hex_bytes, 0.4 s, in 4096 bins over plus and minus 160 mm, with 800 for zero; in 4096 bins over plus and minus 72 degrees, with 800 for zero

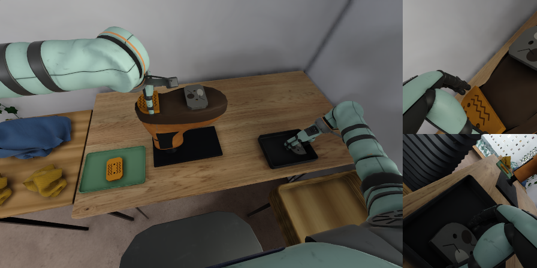R 416 603 341, 0 100 0, -98 0 -19, 65, tips 13 0 104, 18 78 105, 4 78 105. L -131 329 328, 0 100 0, 21 0 -98, 81, tips 13 9 104, 18 -87 105, 3 -88 105. Base. Head -12 50. Camera 620, 2 84 55, 100 -2 0

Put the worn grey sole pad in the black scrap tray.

7FD8037A68008008002FA8008008008008008008008008007FC8077AC800800800000800800800800800800800800800800800800800800
